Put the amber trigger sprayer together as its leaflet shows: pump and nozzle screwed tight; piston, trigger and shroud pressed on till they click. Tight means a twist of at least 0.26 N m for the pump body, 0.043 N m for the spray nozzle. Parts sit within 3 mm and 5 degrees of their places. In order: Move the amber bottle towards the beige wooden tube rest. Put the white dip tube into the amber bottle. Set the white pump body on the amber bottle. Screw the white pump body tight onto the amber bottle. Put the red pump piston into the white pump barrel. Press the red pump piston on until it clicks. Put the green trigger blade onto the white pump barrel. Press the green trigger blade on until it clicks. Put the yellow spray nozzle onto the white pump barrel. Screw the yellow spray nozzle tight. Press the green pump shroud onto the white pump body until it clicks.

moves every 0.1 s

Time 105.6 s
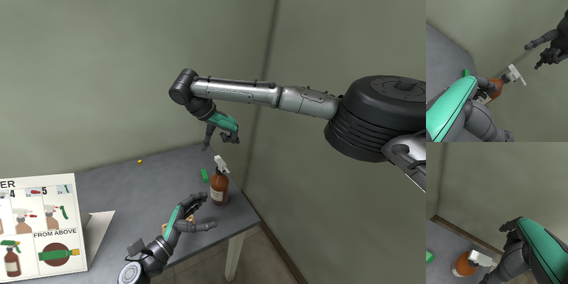C534 R508572349500600502595500532072t515488623i515605624m506543574r490540566l479539560e557523297 L496605313596500529529500404082t515502624i521405625m504405625r488404622l472404607e429600197

L499497500499500500500e508495498
hold
R500501501
hold
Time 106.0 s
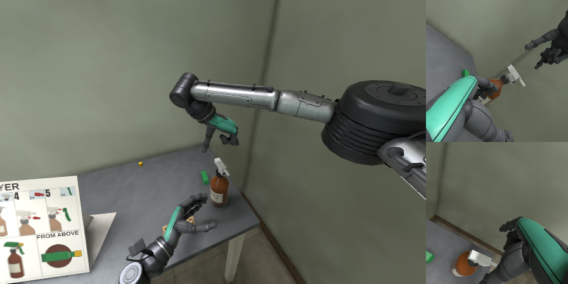C534 R508573349500600502595500533072t515488623i515605624m506543574r490540566l479539560e557524297 L496607314596500529529499404082t515502624i521405625m504405625r488404622l472404607e432601196

L501499499
B500501502
B499503510
B497507521
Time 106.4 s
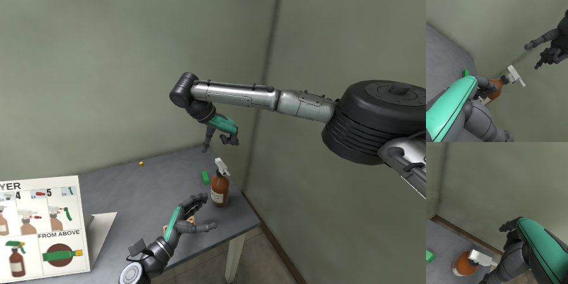C534 R508573349499600502595500532072t515488623i515605624m506543574r490540566l479539560e557524297 L496606314596500529529500404082t515502624i521405625m504405625r488404622l472404607e431601197

B495511533
B493515545
B492518555
B491521564
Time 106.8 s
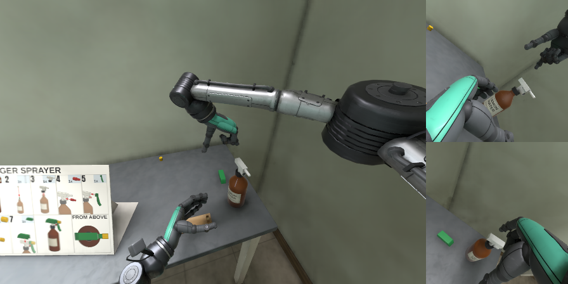C534 R508573349500600502595500533072t515488623i515605624m506543574r490540566l479539560e557524297 L496606313596500529529499404082t515502624i521405625m504405625r488404622l472404607e431601196

B489523571
B488524577
B488525581
B487526583
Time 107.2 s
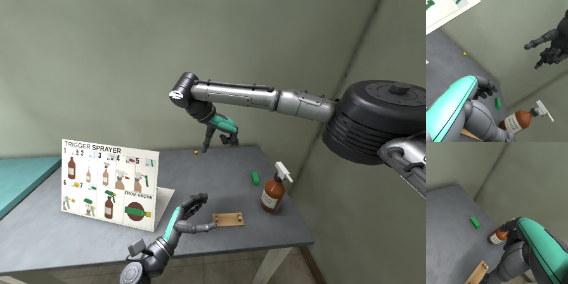C534 R508573349500600502595500533072t515488623i515605624m506543574r490540566l479539560e557524297 L496606313596500529529499404082t515502624i521405625m504405625r488404622l472404607e432601196

B487527583
B488526580
B489524576
B489522570
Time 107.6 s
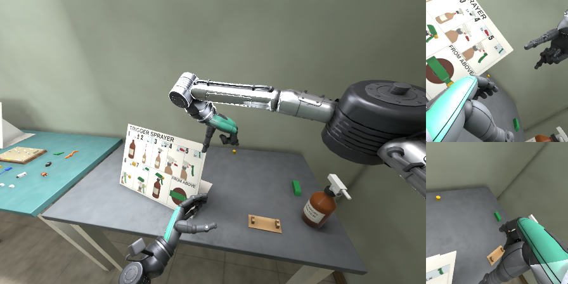C534 R508573349500600502595500533072t515488623i515605624m506543574r490540566l479539560e558524297 L496606313596500529529499404082t515502624i521405625m504405625r488404622l472404607e432601196

B491520562
B492517552
B494514542
B496510530
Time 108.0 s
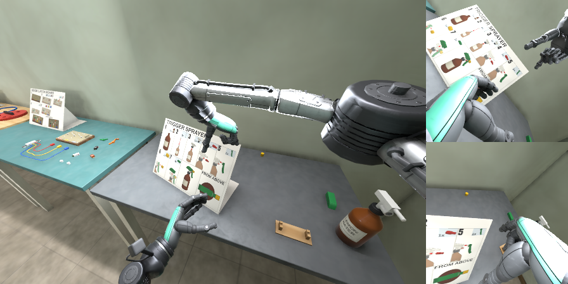C534 R508573349500600502595499532072t515488623i515605624m506543574r490540566l479539560e558524297 L496606314596500529529500404082t515502624i521405625m504405625r488404622l472404607e432601197

B498506518
B500502509
B503501510
B508502519
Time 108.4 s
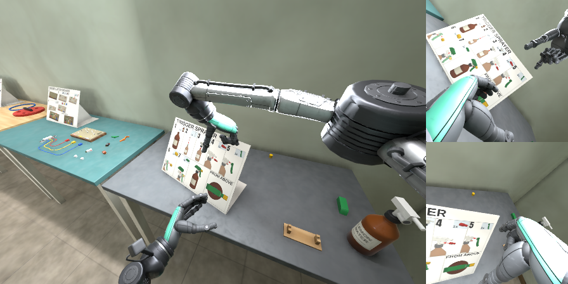C534 R508573349500600502595500532072t515488623i515605624m506543574r490540566l479539560e557524297 L496606314596500529529500404082t515502624i521405625m504405625r488404622l472404607e432601197

B514503531
B519504543
R498501503 B523505553
B526507563
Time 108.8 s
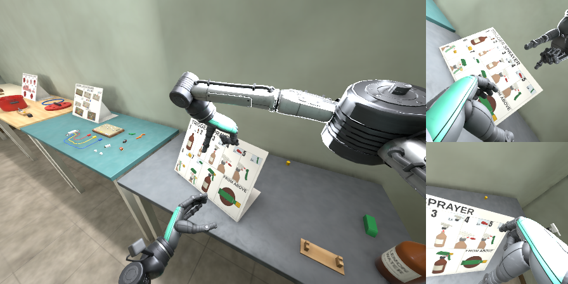C534 R508573349500600502595500533072t515488623i515605624m506543574r490540566l479539560e557524297 L496606314596500529529500404082t515502624i521405625m504405625r488404622l472404607e432601197

B529508570
B532509577
B534509581
B534509583
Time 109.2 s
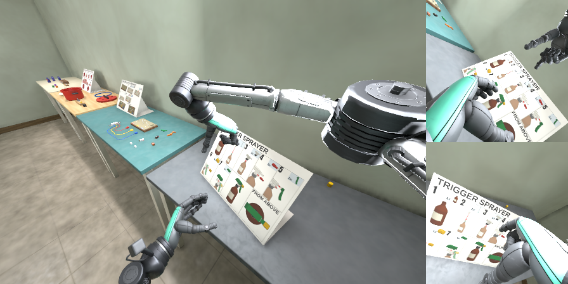C534 R508573349500600502595500533072t515488623i515605624m506543574r490540566l479539560e557524297 L496606314596500529529500404082t515502624i521405625m504405625r488404622l472404607e431601197

B534509582
B534509581
B533509577
B530508572
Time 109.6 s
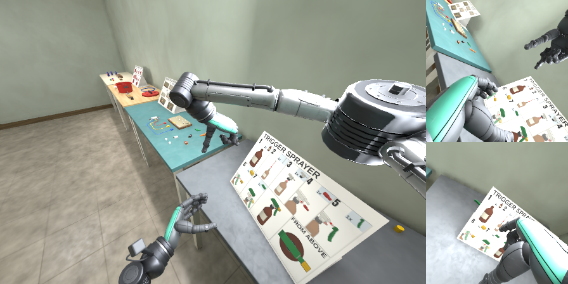C534 R508573349500600502595500533072t515488623i515605624m506543574r490540566l479539560e557524297 L496606313596500529529500404082t515502624i521405625m504405625r488404622l472404607e431601196

B527507564
B523506556
B519505545
B514503534
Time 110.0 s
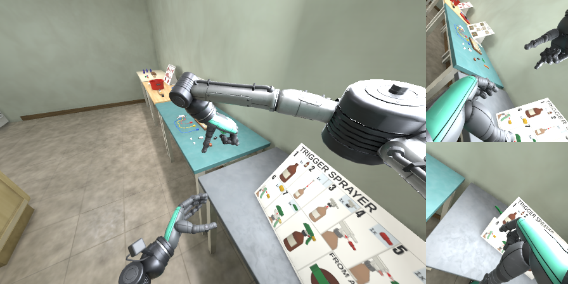C534 R508573349500600501595500533072t515488623i515605624m506543574r490540566l479539560e557524296 L496606313596500529529499404082t515502624i521405625m504405625r488404622l472404607e432601196

B509502521
B504501510
hold
hold
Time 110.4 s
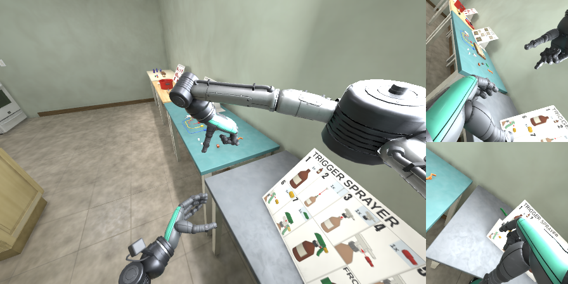C534 R508573349500600502595500532072t515488623i515605624m506543574r490540566l479539560e557524297 L496606313596500529529499404082t515502624i521405625m504405625r488404622l472404607e432601196

hold
hold
hold
R510497503500498501500t500505502i500490502e511493498
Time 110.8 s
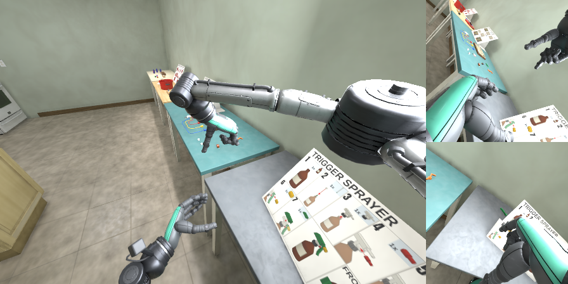C534 R508573349500600502595500533072t515488623i515605624m506543574r490540566l479539560e557524297 L496606313596500529529500404082t515502624i521405625m504405625r488404622l472404607e432601196

R523494505500495502500t500511502i500484502e524484495
R539490507499492503500t500511501i500485501e540479490
R551488509499489503500t500512500i500489500
R561487511499487504500t500510500i500490500
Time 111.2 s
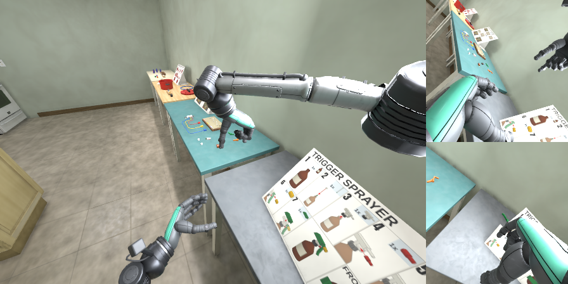C534 R522570352496600501591503542049t515501625i515587626m506543574r490540566l479539560e572518294 L496606314596500529529500404082t515502624i521405625m504405625r488404622l472404607e432601197

R565487511499485504500t500511500i500489500
R567488510499485503500t500511500i500489500e559499472
R567490508499484503500t500510500i500488500e553500469
R567494506499484503500t500509500i500494500
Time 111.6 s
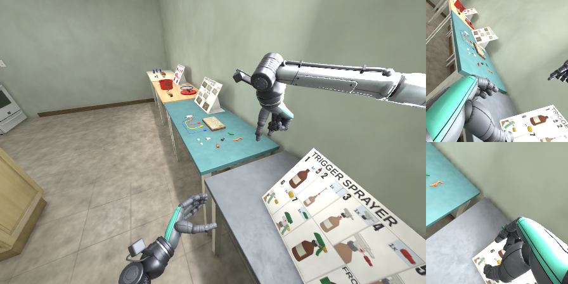C534 R549565356491600497579509561029t515514625i515573626m506543574r490540566l479539560e595518283 L496606314596500529529499404082t515502624i521405625m504405625r488404622l472404607e432601196

R568498504499484502500t500509500i500493500
R568502503500484501500t500510500
R568506502500484501500t500503499i500492498l500500499e535512464
R567509500500484501500t501514496i502484495m500500498r500500498l500500497
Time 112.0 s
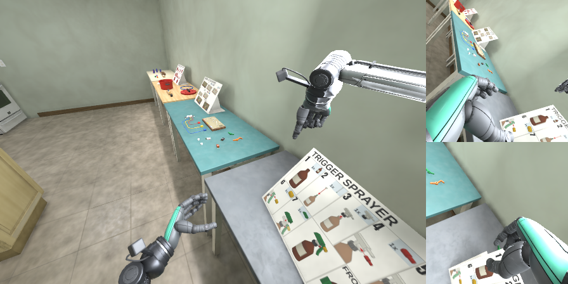C534 R577566357489599494563512577015t515525625i515565625m506543574r490540566l479539560e612523268 L496606313596500529529500404082t515502624i521405625m504405625r488404622l472404607e431601196

R566512499500484501500t500502500i500499500m500501500r500500501l500500499
R564519497501484500500t500508498i500496499m500500499r500500499l500500499
R562525496502485499500t499496501i499509502m500500501r500500501l500500501
R558533494502486499500
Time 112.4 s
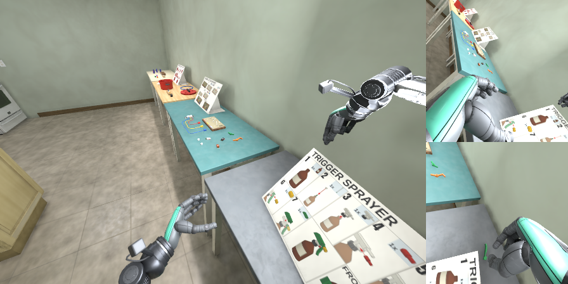C534 R603573356490599492544512589005t515531623i516560624m506543573r490540565l478539558e621530256 L496606314596500529529500404082t515502624i521405625m504405625r488404622l472404607e431601197

R554539492502487498500
R549545490503488498500e510513477
R545548489503489497500t500500501e508511480
R542551489504490497500e505511485
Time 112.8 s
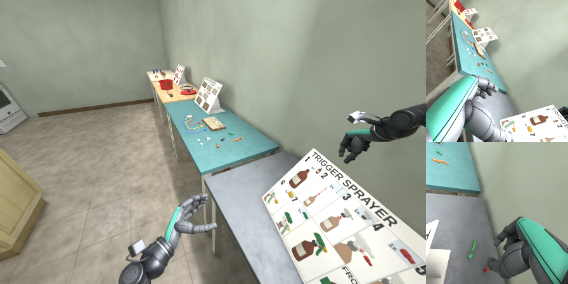C534 R624591352494600493528508596013t515527624i515566625m506543574r490540566l478539559e625536247 L496606314596500529529500404082t515502624i521405625m504405625r488404622l472404607e432601197

R539554489503490497500
R535553489504492497500
R529553489504493497500
R521547491503495497500
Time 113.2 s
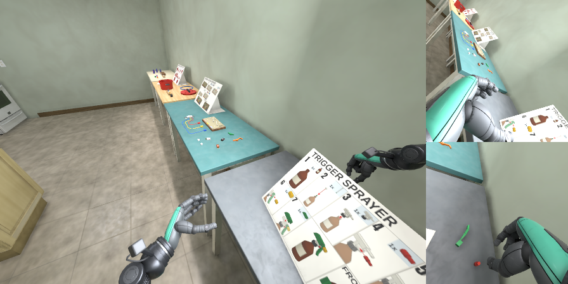C534 R639613347499600497516503599012t515528625i515566625m506543574r490540566l478539559e626541244 L496607314596500529529500404082t515502624i521405625m504405625r488404622l472404607e432601196

R513540494502497498500
R506529497
R502520499
R500510500
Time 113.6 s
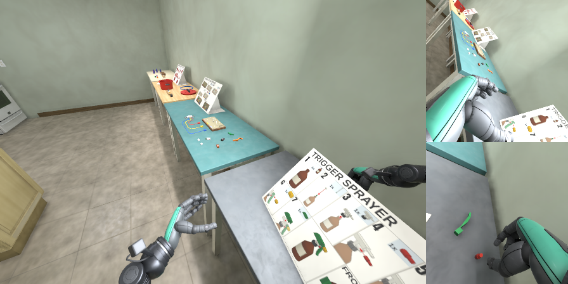C534 R643626345501600498513501599012t515528625i515566625m506543574r490540566l478539559e626545246 L496607314596500529529500404082t515502624i521405625m504405625r488404622l472404607e432601196

hold
hold
hold
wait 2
R499500501
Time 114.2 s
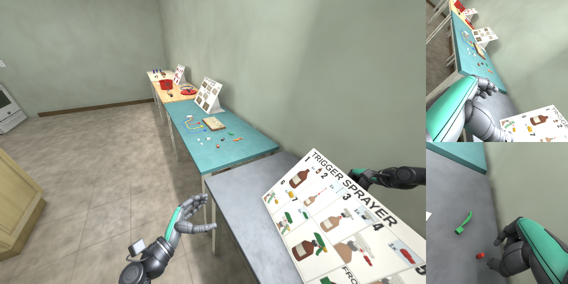C534 R643627345501600499513501599012t515528625i515566625m506543574r490540566l478539559e625545246 L496607314596500529529500404082t515502624i521405625m504405625r488404622l472404607e432601196

hold
R499499500500499500500
R499499500
hold
R500501500
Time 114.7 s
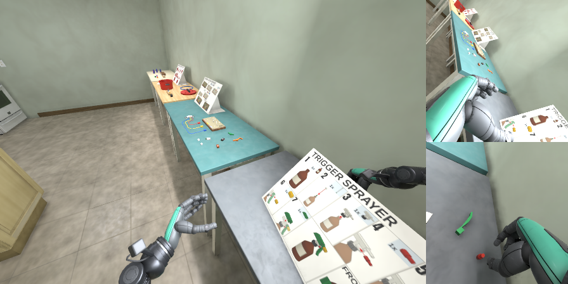C534 R642627345501600499512501599012t515528625i515566625m506543574r490540566l478539559e625545246 L496607314596500529529500404082t515502624i521405625m504405625r488404622l472404607e432601197

R500505500
R500511500
R499518500
R499522500
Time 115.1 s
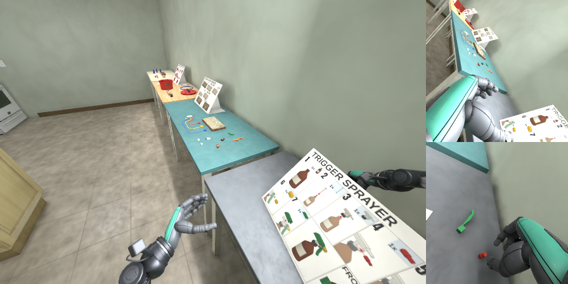C534 R642631345501600499512501599012t515528625i515566625m506543574r490540566l478539559e625546248 L496607314596500529529500404082t515502624i521405625m504405625r488404622l472404607e432601197

R500521500
R500517500e497504508
R500513500
R499509500
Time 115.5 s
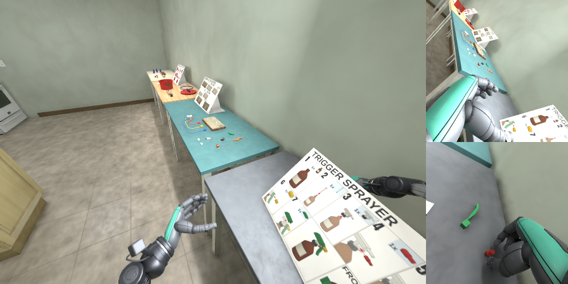C534 R642638345500600499512501599012t515528625i515566625m506543574r490540566l478539559e623548251 L496606313596500529529500404082t515502624i521405625m504405625r488404622l472404607e431601196

R500505499
hold
hold
hold
Rt500506500i500496501
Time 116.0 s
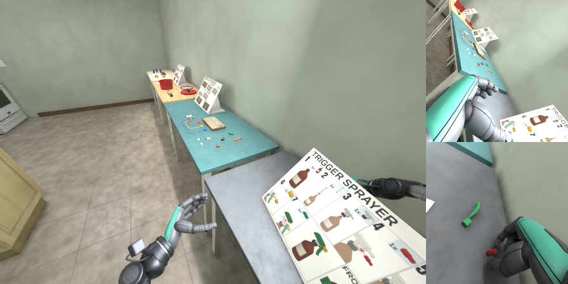C534 R642640345501600499512501599012t515528625i515566625m506543574r490540566l478539559e623549251 L496606313596500529529500404082t515502624i521405625m504405625r488404622l472404607e431601197

hold
Rt500506500i500495500
Rt500505500i500492500
Rt500505500
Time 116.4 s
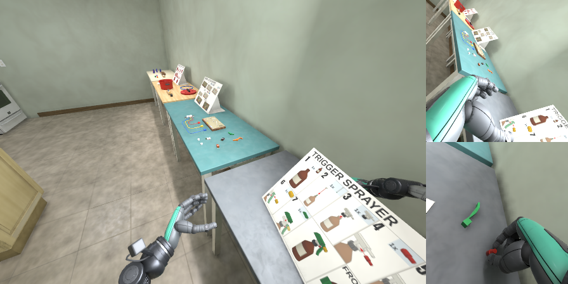C534 R642640345501600499512501599002t515535625i515560626m506543574r490540566l478539559e623549251 L496606313596500529529500404082t515502624i521405625m504405625r488404622l472404607e431601197

Rt500505500i501492500
Rt500502499i501495499
Rt501506498i502492497m500500499r500500499l501500499
Rt501509497i502491497m500500497r500500497l501500497
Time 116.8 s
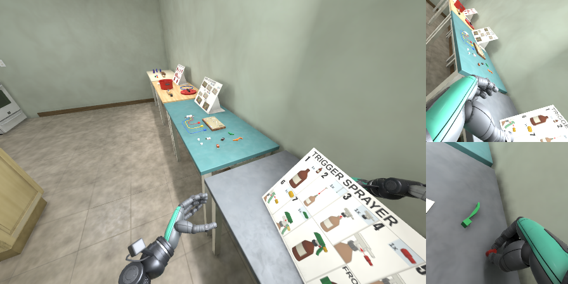C534 R642640345501600499512501599000t515536625i516556626m506543574r490540566l478539559e623549251 L496606313596500529529500404082t515502624i521405625m504405625r488404622l472404607e431601197

Rt501510497i501491497
Rm500500497r500500497l501500497
Rm500500497r500500497
Rm500500497r500500497l500500498
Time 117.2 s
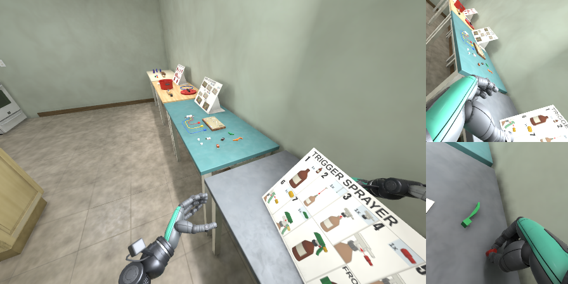C534 R642640345501600499512501599000t515537625i516556626m506544570r490540562l479539555e623549251 L496606313596500529529500404082t515502624i521405625m504405625r488404622l472404607e431601196

hold
Rm500500497r500501498l500501498
R500494500
R499484501
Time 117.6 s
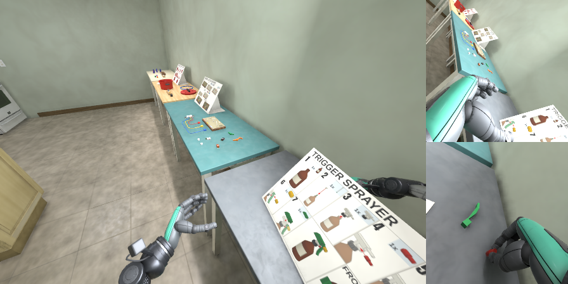C534 R642638345501600499512501599000t515537625i516556626m506544566r490541559l479540553e623548251 L496606313596500529529500404082t515502624i521405625m504405625r488404622l472404607e431601196

R496471502502500504500m500501498r500501498l500501499
R491460504503499510500
R486456506505499517500
R482457509507499524500
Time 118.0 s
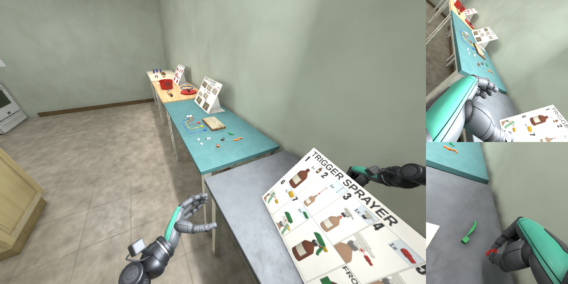C534 R637623347484599504512498599000t515537625i516556626m506545565r490541558l478541552e626545246 L496606314596500529529500404082t515502624i521405625m504405625r488404622l472404607e431601197

R481459510508500528500
R483459510507501529500
R483459508507503528500
R484458505507506528500
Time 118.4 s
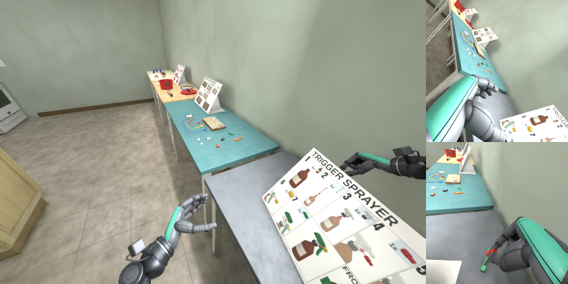C534 R628606351448584515517493598000t515537625i516556626m506545564r490541558l478541552e626546244 L496606313596500529529500404082t515502624i521405625m504405625r488404622l472404607e431601196

R483456500507508528500
R481453496506509528500
R476452493505509526500
R470452489505509524500
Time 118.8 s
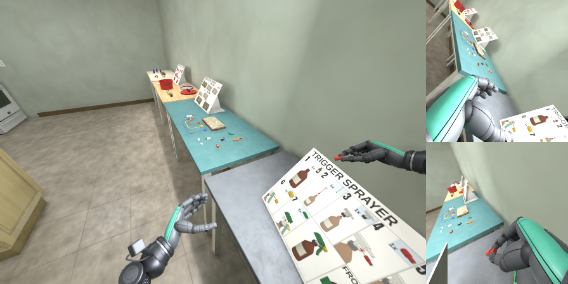C534 R619586351424558530533494594000t515537625i516556626m506545564r490541558l478541552e628543235 L496606313596500529529500404082t515502624i521405625m504405625r488404622l472404607e431601197

R464453486504508522500
R461457484503506518500
R463464485502504514500
R468471487502502511500
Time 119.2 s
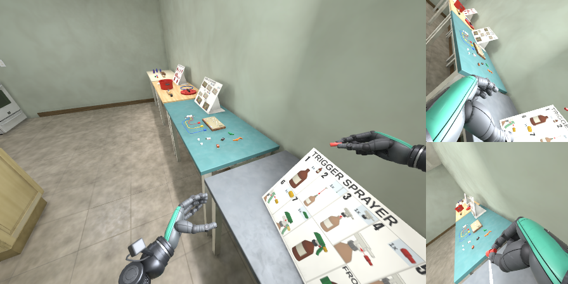C534 R603568345416538539542499591000t515537625i516556626m506545564r490541558l478541552e629538223 L496606314596500529529500404082t515502624i521405625m504405625r488404622l472404607e431601197

R475478491501501509500
R483484494501501506500
R490491496500500503500
R496496498500500502500
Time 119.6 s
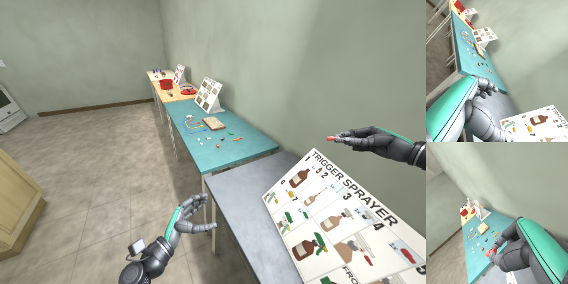C534 R597562343414531541543501590000t515537625i516556626m506545564r490541558l478541552e628537218 L496606314596500529529500404082t515502624i521405625m504405625r488404622l472404607e431601197

hold
R500500500
hold
B499500498
B496499490
